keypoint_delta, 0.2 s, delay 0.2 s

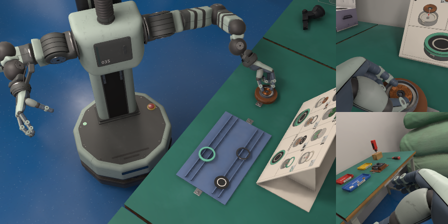R -414 1090 791, 79 45 -41, -44 -5 -90, 81, tips 13 -10 103, 18 89 104, 3 90 105, -11 90 102. L 380 1271 1076, 11 65 -75, -99 -2 -16, 13, tips 13 -21 105, 13 -57 105, 6 -37 58, -8 -34 52. Base. Camera 2089, -1 80 60, 100 1 0

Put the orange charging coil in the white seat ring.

R500500500 L500500500494501499507501501t500504500i499494500m500500504r500501503 B500500500
